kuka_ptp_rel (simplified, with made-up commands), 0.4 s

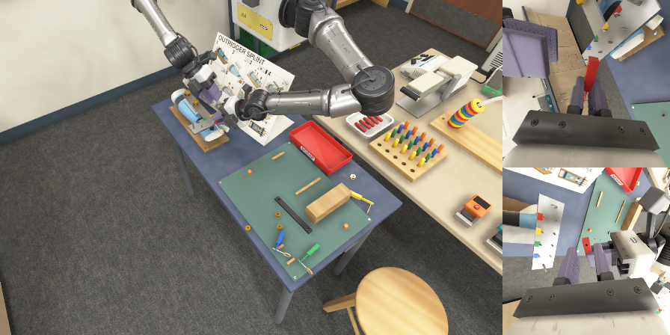R joints 104 3 -113 96 -47 40 39, 404 160 245, -29 50 -82, -40 71 57, 26. L joints 87 74 -112 130 75 -17 -92, 426 217 201, 42 -70 -57, -29 50 -82, 12. Torso joints 358. Base. Camera 817 871 927, -38 -46 -80, -77 64 -1

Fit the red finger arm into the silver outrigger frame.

R: PTP_REL {A1 -2.00, A2 -1.97, A3 -1.17, A4 -0.76, A5 -1.27, A6 -2.66, A7 0.37}
L: GRIP(0.5)
